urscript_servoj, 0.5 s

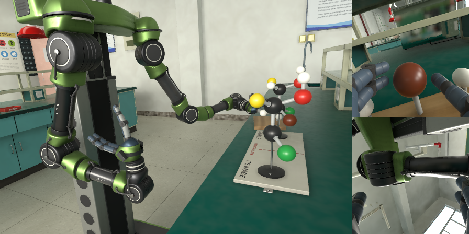R joints -3 -30 110 0 103 0, 154 -217 1023, -68 -3 73, -73 -4 -68, 126, tips 0 -75 146, 12 74 147, -12 74 147. L joints 51 24 77 78 -91 -6, 638 567 925, 100 0 1, 0 -94 -34, 61, tips 0 39 145, 12 -39 147, -12 -39 146. Torso joints 510. Base. Camera 660 -743 1197, -42 88 -23, 91 42 -7
servoj([-0.0474, -0.5255, 1.9214, 0.0015, 1.8028, 0.0017]) # right
rq_move(0) # right
set_thumb([0.000, -0.075, 0.146]) # right
set_index([0.012, 0.074, 0.147]) # right
set_middle([-0.012, 0.074, 0.147]) # right
servoj([0.8895, 0.4155, 1.3358, 1.3536, -1.5950, -0.1003]) # left
rq_move(132) # left
set_thumb([0.000, 0.039, 0.145]) # left
set_index([0.012, -0.039, 0.147]) # left
set_middle([-0.012, -0.039, 0.146]) # left
set_torso([0.510])
set_base([0.000, 0.000, 0.0000])

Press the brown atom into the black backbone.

servoj([0.8829, 0.4222, 1.3079, 1.3507, -1.5838, -0.1175]) # left
rq_move(189) # left
set_thumb([0.000, 0.030, 0.145]) # left
set_index([0.012, -0.029, 0.147]) # left
set_middle([-0.012, -0.029, 0.146]) # left
set_base([0.000, 0.000, 0.0002])
